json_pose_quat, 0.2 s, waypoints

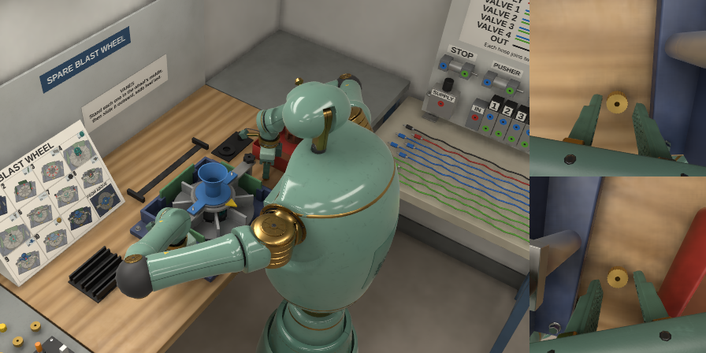R 336 -281 21, 0 1 -100, 40 -92 -1, 38. L 358 219 16, 1 -2 -100, -36 -93 2, 38. Base. Camera -318 1110 1438, 31 -66 -69, -88 -47 5
{"right": {"position": [0.336, -0.281, 0.021], "rotation": [0.006, -0.979, -0.206, -0.002], "gripper": 0.038}, "left": {"position": [0.358, 0.219, 0.016], "rotation": [0.010, 0.983, -0.185, 0.005], "gripper": 0.038}, "base": [0.000, 0.000, 0.000]}

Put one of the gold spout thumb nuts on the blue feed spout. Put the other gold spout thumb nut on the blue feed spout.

{"right": {"position": [0.337, -0.281, 0.020], "rotation": [0.006, -0.979, -0.204, -0.003]}}
